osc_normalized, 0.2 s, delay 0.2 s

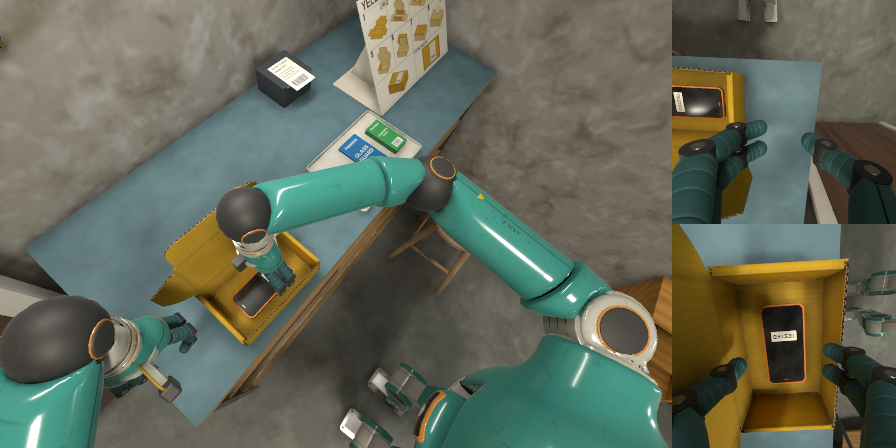R 557 -12 949, -1 0 -100, -100 3 1, 74, tips 0 -46 145, 12 46 147, -12 46 146. L 556 194 1015, -1 3 -100, 1 100 3, 33, tips 0 26 145, 12 -24 146, -12 -24 147. Base. Camera 385 80 1552, 19 -39 -90, -78 -62 11

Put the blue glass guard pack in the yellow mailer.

[-0.034, -0.246, 0.010, -0.009, 0.000, -0.221, -0.34, 0.000, 0.000, 0.000, 0.000, 0.000, 0.000, 0.000, 0.000, 0.000, 0.000, 0.000, 0.000, 0.000, 0.000, 0.000, 0.48, 0.000, 0.000, 0.000, 0.000, 0.000, 0.000, 0.000, 0.000, 0.000, 0.000, 0.000, 0.000]
